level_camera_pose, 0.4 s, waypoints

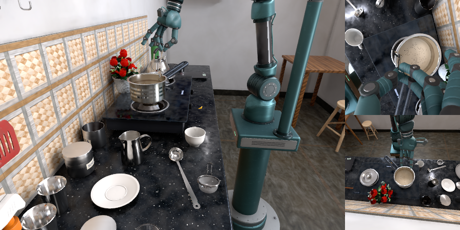R -39 163 989, -27 95 -14, -88 -19 44, 0, tips 0 -7 143, 35 77 145, 12 2 145, -12 -1 145, -35 78 145. Camera 545, 0 44 90, 100 0 0
R490541497473595486412481544000t500500500i500500500m500500500r500500500l500500500

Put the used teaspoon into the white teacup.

R506554483484594470402481493000t500515492i500501500m500483490r500489494
